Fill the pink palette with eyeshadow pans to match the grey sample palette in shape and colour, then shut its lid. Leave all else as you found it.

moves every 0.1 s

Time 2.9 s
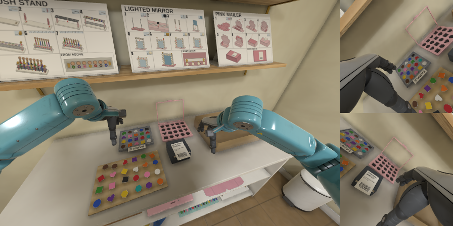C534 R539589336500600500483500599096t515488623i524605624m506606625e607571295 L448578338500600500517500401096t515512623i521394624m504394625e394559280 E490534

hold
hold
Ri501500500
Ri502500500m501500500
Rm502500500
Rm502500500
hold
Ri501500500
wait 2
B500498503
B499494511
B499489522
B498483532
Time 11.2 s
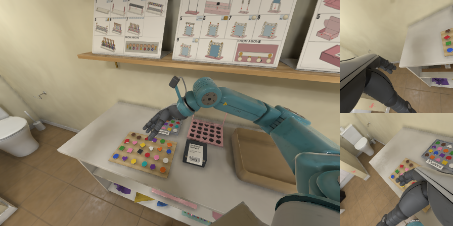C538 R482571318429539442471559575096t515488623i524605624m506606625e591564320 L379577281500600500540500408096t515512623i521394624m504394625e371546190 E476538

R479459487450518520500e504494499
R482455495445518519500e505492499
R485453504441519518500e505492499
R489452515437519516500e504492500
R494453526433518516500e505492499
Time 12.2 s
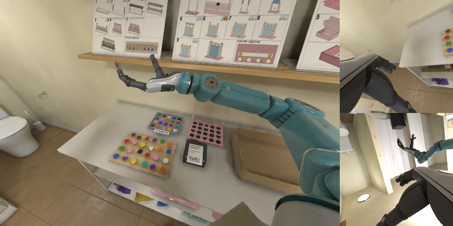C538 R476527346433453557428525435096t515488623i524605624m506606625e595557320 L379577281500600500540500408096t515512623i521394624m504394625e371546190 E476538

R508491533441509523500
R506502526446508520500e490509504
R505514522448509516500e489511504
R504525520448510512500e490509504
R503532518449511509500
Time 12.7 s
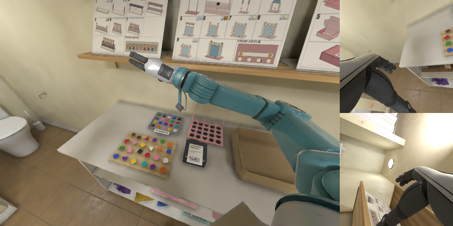C538 R481534363455520587425439476096t515488623i524605624m506606625e590561322 L379577281500600500540500408096t515512623i521394624m504394625e371546190 E476538

R504537515450512506500
R505539512452514504500e489492508
R507537507455516502500e488487509
R510534502460517500500e488486508
R512530497464517498500e489486507
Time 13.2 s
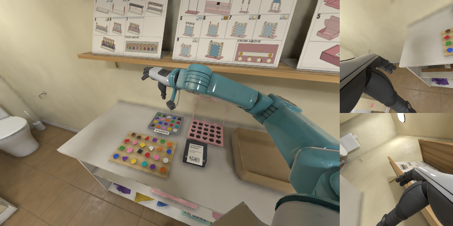C538 R485556365473579555433444548096t515488623i524605624m506606625e584557326 L379577281500600500540500408096t515512623i521394624m504394625e371546190 E476538

R513527493468517497500e490486506
R514523490472516496500e491487505
R514519488475515495500e492488504
R514515487479514494500e492489504
R513511487483512494500e494490503
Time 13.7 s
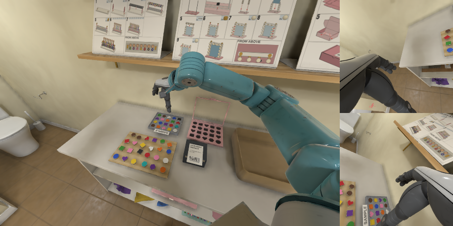C538 R492567359489597521447477582096t515488623i524605624m506606625e580551328 L379577281500600500540500408096t515512623i521394624m504394625e371546190 E476538

R512509489486510494500e493492503
R510505490489509495500e496493502
R508504492492507496500e495495502
R506502494494504497500e497496501
R503502497497502498500e499497500
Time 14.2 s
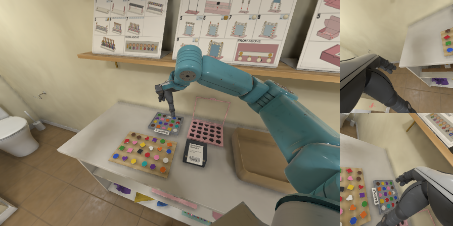C538 R498570353499600502459498591096t515488623i524605624m506606625e578547329 L379577281500600500540500408096t515512623i521394624m504394625e371546190 E476538

R501500499499501499500
hold
R500500500
hold
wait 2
R500501500e500503501 L500501500e500501499
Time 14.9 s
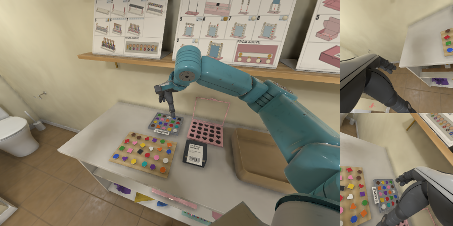C538 R498570353500600502460498591096t515488623i524605624m506606625e578547329 L379577281500600500540500408096t515512623i521394624m504394625e371546190 E476538

R500505501e498511501 L500505500e499505500
R500511501e497519502 L500510500e500511500
R500516501e496524503 L500516500e499515500
R500520500e496528504 L500520501e499518500
R499524500e496531504 L500524501e499519500
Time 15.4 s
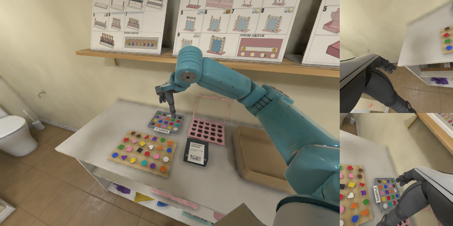C538 R499571351499600502460498591096t515488623i524605624m506606625e577551329 L380578280500600500540500408096t515512623i521394624m504394625e372545188 E476538

R499527500e497532504 L499526500e500518499
R500527500e497531504 L499527500e500518499
R500524500e497529504 L500524500e499518500
R500521501499500500500e496527505 L500522500e499517500
R500521500e496527505 L500522500e499517500
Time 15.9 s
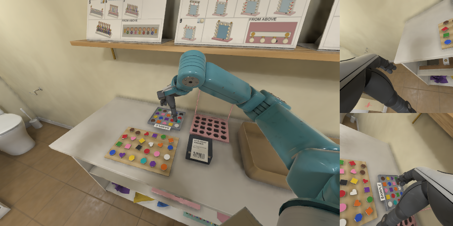C538 R500572348499600501460499591096t515488623i524605624m506606625e577555328 L381579277500600500540500408096t515512623i521394624m504394625e373543184 E476538

R500522500e497527505 L500522500e500516500
R500523500e497527505 L500522500e500515500
R500523500e497527505 L500522500e500514499
R500522500e496526506 L500521500499500499500e500513500
R500521501e496526506 L500521500e500513500
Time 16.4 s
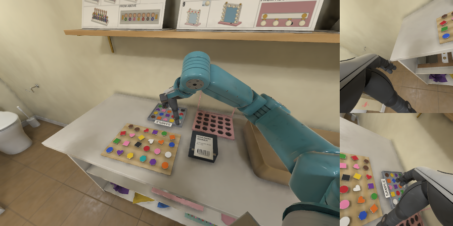C538 R502572344499600501460499592096t515488623i524605624m506606625e577559327 L383579273500600500540500408096t515512623i521394624m504394625e375540180 E476538

R500521501e496526506 L500522500e501512499
R500522500e496526506 L500521500e502510498
R500521499e496526506 L500521500e502510498
R500521500e496525506 L500521500e503509498
R500521500e496525506 L500521500e503508498
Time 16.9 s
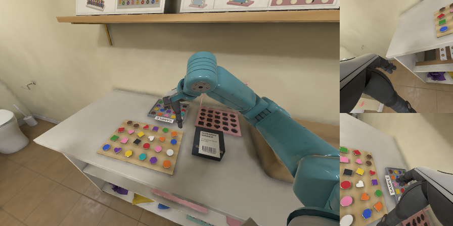C538 R504572339499600501460499592096t515488623i524605624m506606625e578560325 L385579268500600499540499408096t515512623i521394624m504394625e378533174 E476538

R500521500e495526507 L500521500e504507499
R500521500e494527507 L500521500e504507499
R500520499e494526507 L500520500e505507499
R500519499e494525508 L500519500501500500500e506506498
R500516499e494521509 L500516499e507506498
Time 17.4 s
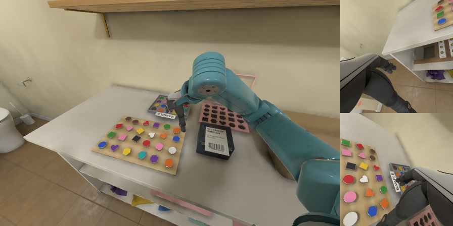C538 R506571334499600501460499591096t515488623i524605624m506606625e577562323 L388578263500600500540499408096t515512623i521394624m504394625e383525169 E476538

R500511500501500500500e496515508 L500512499e507505498
R500506500e499506505 L500506499e505501499
R501502499 L501502499500500501500e502499499
R501500499 Le500499500
L500501500500500500500
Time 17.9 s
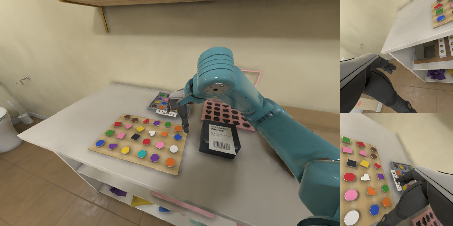C538 R508568331499600502460498591096t515488623i524605624m506606625e577560323 L389575260499600500540500408096t515512623i521394624m504394625e386520165 E476538

hold
hold
Re503496500
Re510484500
Re516474499
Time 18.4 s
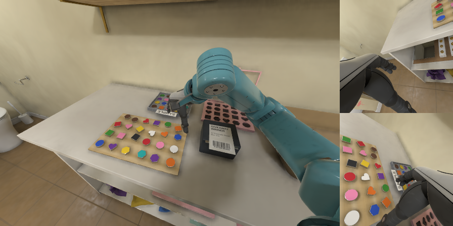C538 R508568331500600502460498591096t515488623i524605624m506606625e579557323 L389575260500600500540500408096t515512623i521394624m504394625e386520165 E476538

R500500500e517470498
Re516470497
Re514472497
Re512472496
Re511473495
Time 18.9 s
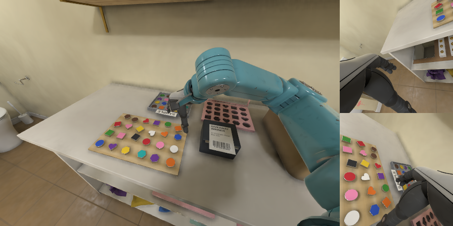C538 R508568331500600502460498591096t515488623i524605624m506606625e587542321 L389575260500600500540500408096t515512623i521394624m504394625e386520165 E476538

Re509471493
Re509473493
hold
hold
hold
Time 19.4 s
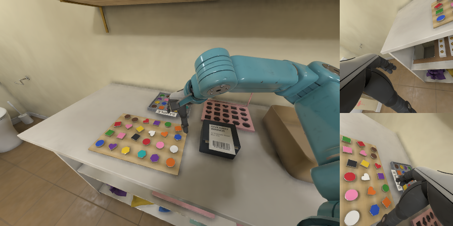C538 R508569331499600502460498591096t515488623i524605624m506606625e590532319 L389576260500600500540500408096t515512623i521394624m504394625e386520165 E476538

hold
R496504507t500503501i500494501m500497500
R492509516t500508501i500488501m500491500
R487515524t500511501i500486501m500488500
R484518530t500512500i500488500m500488500e488507506
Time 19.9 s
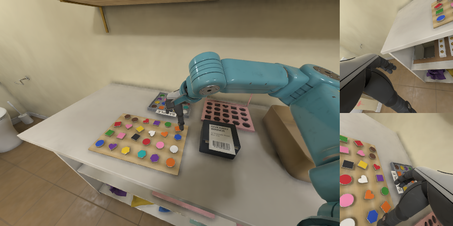C538 R505572337499600501460499592085t515496624i524594626m506598625e588534321 L389575260500600500540500408096t515512623i521394624m504394625e386520165 E476538

R483522531t500511500i500489500m500488500
R485523527501499501500t500512500i500491500m500488500
R490522517t500507500i500496500m500494500
R496518508t500505500i500497500m500495500
R499510503t500501500i500499500m500499500
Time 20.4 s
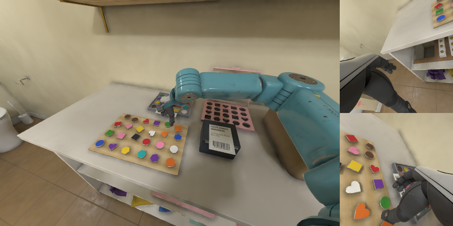C538 R498583348499600502459498591058t515510624i524582626m506584625e583539323 L389576260500600500540500408096t515512623i521394624m504394625e386520165 E476538

R500504501t500506500i500496500m500496500
Rt500501500i500499500m500498500
Rt500504500i500498500m500497500
R500500499t500499500i500501500m501500500
R500502499
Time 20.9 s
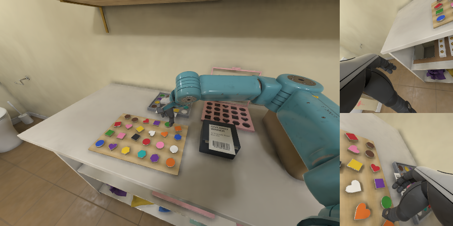C538 R498584348499600502459498591052t515513624i524580626m507581625e583540323 L389576260500600500540500408096t515512623i521394624m504394625e386520165 E476538

R500505500t500499500m500501500
R500506500
R500506500
R500506500
R500506500
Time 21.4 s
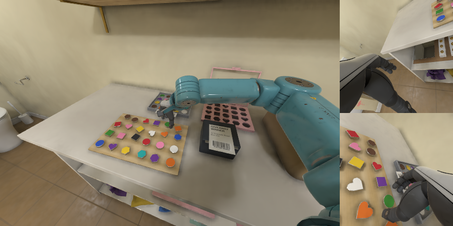C538 R498587348499600502459498591053t515512624i524581626m506581625e583541323 L389576260500600500540500408096t515512623i521394624m504394625e386520165 E476538

R500506500
R500505500
R500504500
R500503500
R500503500
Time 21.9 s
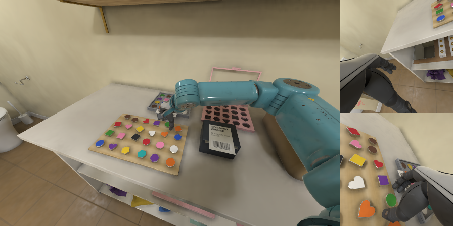C538 R498589348499600502459498591053t515512624i524581626m506581625e583543323 L389576260500600500540500408096t515512623i521394624m504394625e386520165 E476538

R500503500
R500503500
R500503500
R500503500
R500503500
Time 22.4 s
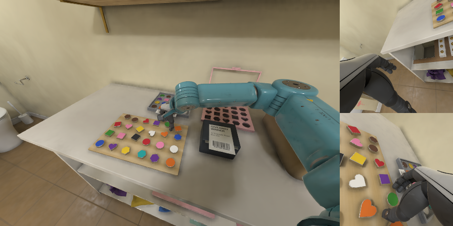C538 R498591349499600502459498591054t515512624i524581626m506581625e583543323 L389576260500600500540500408096t515512623i521394624m504394625e386520165 E476538

R500503500
R500500500
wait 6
Rt500503500i500497500m500497500
Rt500509500i500492500m500491500
Rt500512500i500488500m500488500
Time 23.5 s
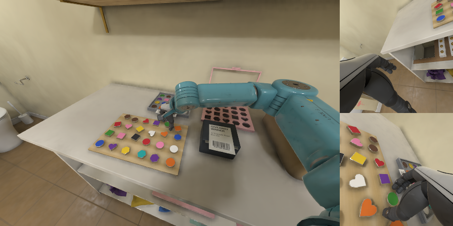C538 R498591348499600502459498591044t515517625i524575626m506576626e583543323 L389576260500600500540500408096t515512623i521394624m504394625e386520165 E476538

Rt500512500i500487500m500488500
Rt500511500i500494500
Rt500505500i500494500m500494500
Rt500500499i500498499m500499499
R500501500t500503499i499496499m500497499
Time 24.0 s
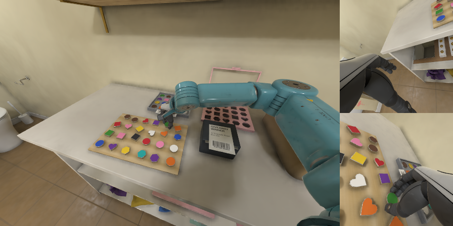C538 R498591348499600502459498591027t515524625i524565626m506567625e583543323 L389576260500600500540500408096t515512623i521394624m504394625e386520165 E476538

Rt500505499
Rt500506499
R500500500i500497499
R500499500m500497499
R500498500
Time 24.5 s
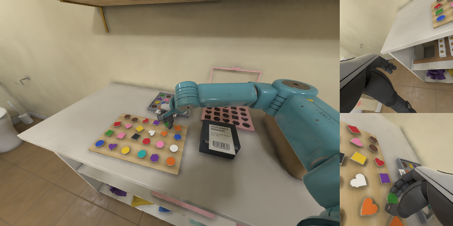C538 R498591348499600502459498591025t515525624i524565625m506566625e583543323 L389576260500600500540500408096t515512623i521394624m504394625e386520165 E476538

R500495500
R501491501
R506488506
R514487513
R525489519
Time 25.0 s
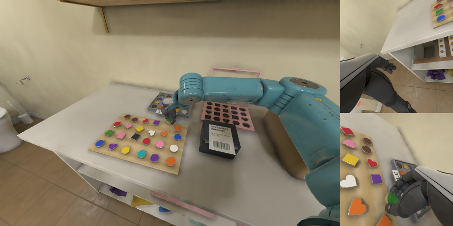C538 R501586351499600502459498591025t515525624i524565625m506566625e586542322 L389576260500600500540500408096t515512623i521394624m504394625e386520165 E476538

R534491523500501500500
R542496522
R547499519500501500500
R551500514500502499500e538498475
R553500508
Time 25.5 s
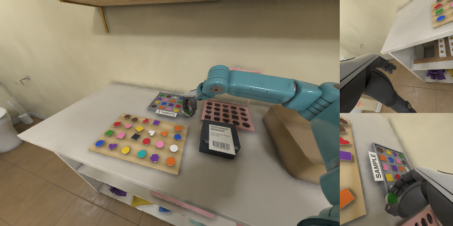C538 R526584361499600502461498592025t515525624i524565625m506566625e603542312 L389576260500600500540500408096t515512623i521394624m504394625e386520165 E476538

R553500503500501500500
R552501499500501500500
R552500495
R552499492500501500500
R552500489500502500500
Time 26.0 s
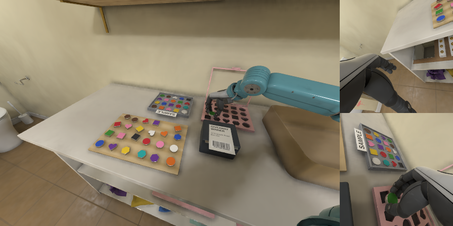C538 R554584359499600502463498593025t515525624i524565625m506566625e620543294 L389576260500600500540500408096t515512623i521394624m504394625e386520165 E476538

R551500487
R551500485
R550500484499501499500e518503456
R547502483e513504459
R542504484500501500500e510504461
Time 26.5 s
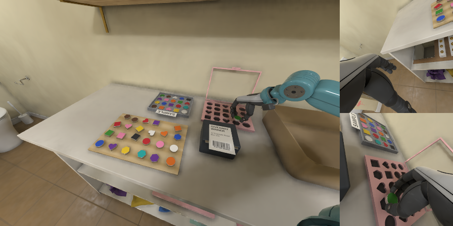C538 R580584351499600502464498593025t515525624i524565625m506566625e631543270 L389576260500600500540500408096t515512623i521394624m504394625e386520165 E476538

R533507487500501500500
R523509491
R512507495499501499500
R504503499
hold
hold
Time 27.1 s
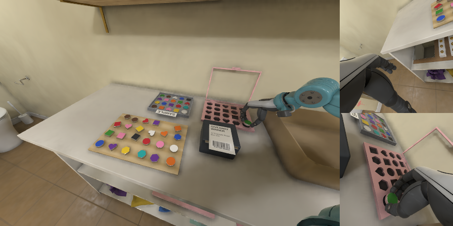C538 R589587347500600502466498594025t515525624i524565625m506566625e632544261 L389576260500600500540500408096t515512623i521394624m504394625e386520165 E476538

R500502500
R500504500
R500505500
R500504500t501504499i500498500m500498499
R500503500t500501500i500499500m500499500
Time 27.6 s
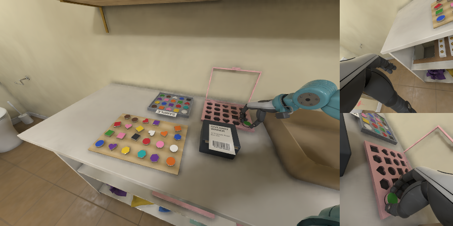C538 R589589347500600501466499594026t515525624i524565625m506566625e632544261 L389576260500600500540500408096t515512623i521394624m504394625e386520165 E476538

Rt500499500i500501500m500501500
Rt500499500m500502500
Rt500498500i500502500m500502500
Rt500498500i500503500m500503500
Rt500496500i500507500m500506500
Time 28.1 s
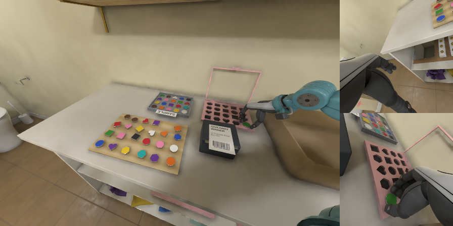C538 R589589347500600501466499594029t515523624i524567625m506568625e632544261 L389576260500600500540500408096t515512623i521394624m504394625e386520165 E476538

Rt500497500
hold
hold
R500499500
R500495500
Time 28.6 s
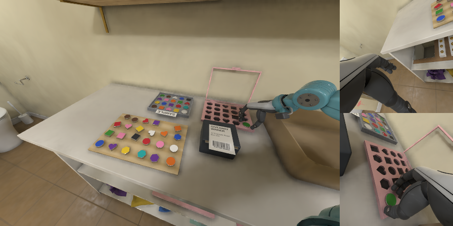C538 R589589347500600501466499594039t515520624i524573625m506574625e632544261 L389576260500600500540500408096t515512623i521394624m504394625e386520165 E476538

R499491500500499501500
R495487499500494501500
R490482497500489500500
R484474494500484500500
R478466493500481500500
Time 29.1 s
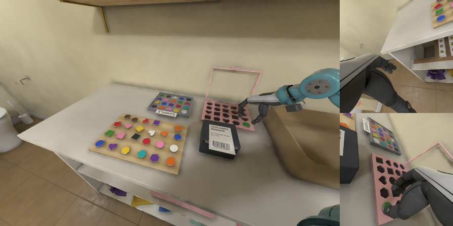C538 R584579346499600502449498586039t515520624i524573625m506574625e632544262 L389576260500600500540500408096t515512623i521394624m504394625e386520165 E476538

R474460492500480500500e496502521
R470460491500480500500
R462470490500480500500
R454484489500480500500
R449494488500480500500
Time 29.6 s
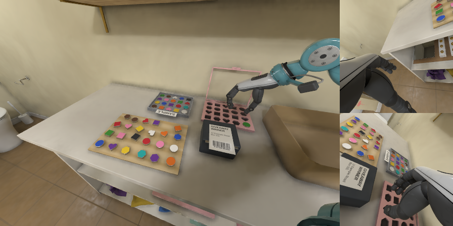C538 R564563340499600502422498562039t515520624i524573625m506574625e629542275 L389575260500600500540500408096t515512623i521394624m504394625e386520165 E476538

R448499488499480500500
R448500487499481500500
R448500487500481501500
R449500486500482501500
R449501484500485501500e478493533
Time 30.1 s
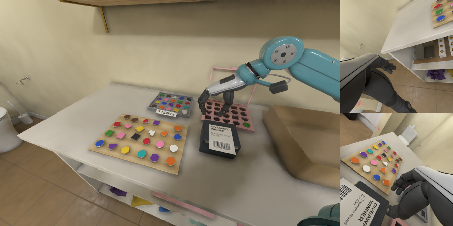C538 R536563333499600501405499532039t515520624i524573625m506574625e620540293 L389575260500600500540500408096t515512623i521394624m504394625e386520165 E476538

R450500481500491500500e476493531
R451500479e475491529
R453501476
R456503474500500501500
R465517476
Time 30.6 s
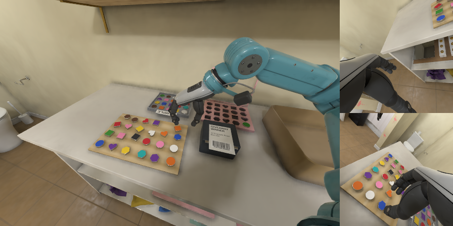C538 R513564323499600501404499527039t515520624i524573625m506574625e606536309 L389576260500600500540500408096t515512623i521394624m504394625e386520166 E476538

R475533481
R485542488
R490542492
R494535494
R496525496
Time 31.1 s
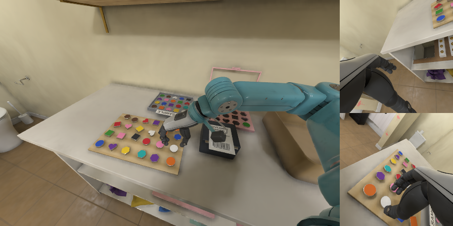C538 R504585316498600501404498527039t515520624i524573625m506574625e601542314 L389576260500600500540500408096t515512623i521394624m504394625e386520165 E476538

R499513498
hold
hold
hold
R499504501
R498508502e498500501
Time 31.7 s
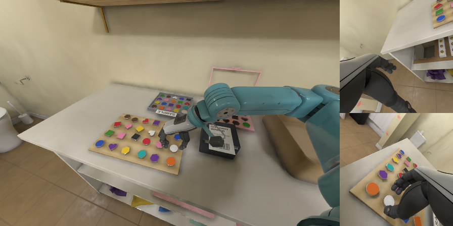C538 R504587316498600501404498527039t515520624i524573625m506574625e601544314 L389576260500600500540500408096t515512623i521394624m504394625e386520165 E476538

R498510501
R499508500
R500506500
hold
hold
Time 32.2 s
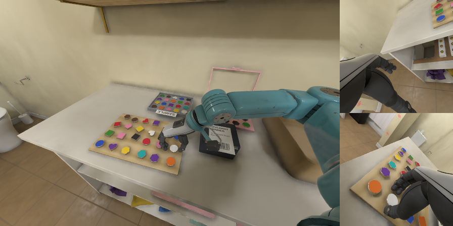C538 R504591316498600501404498527039t515520624i524573625m506574625e601545314 L389576260500600500540500408096t515512623i521394624m504394625e386520166 E476538

Rt500504500i500497500m500497500
Rt500506500i500492500m500491500
Rt500506500i500495500m500495500
R500501500t500505500i499495500m500494500
Rt500501500i499499500m500499500
Rt500504499i499498500m500497499
